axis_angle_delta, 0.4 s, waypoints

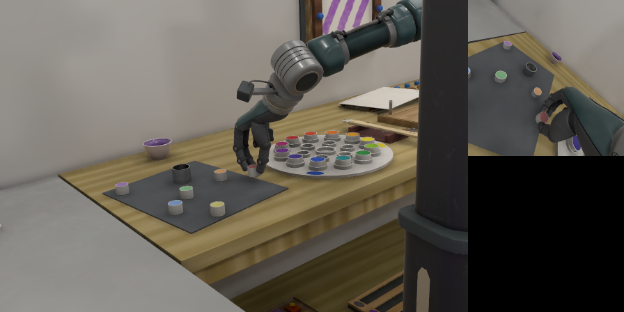R 396 27 38, 0 1 -100, 97 25 0, 17, tips 15 33 124, 24 65 125, 6 64 125, -10 40 63, -21 39 57. Base. Camera -471 439 372, 87 -37 -31, -41 -91 -7

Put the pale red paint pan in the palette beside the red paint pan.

position: 2.7 -4.8 3.9; rotation: -0.01 0.00 -1.00 15.9; gripper: 0.2; thumb: 0.2 2.0 -0.7; index: -0.2 -1.1 -0.3; middle: 0.0 -0.9 -0.3; ring: 0.0 0.0 -0.5; little: 0.1 0.0 -0.3
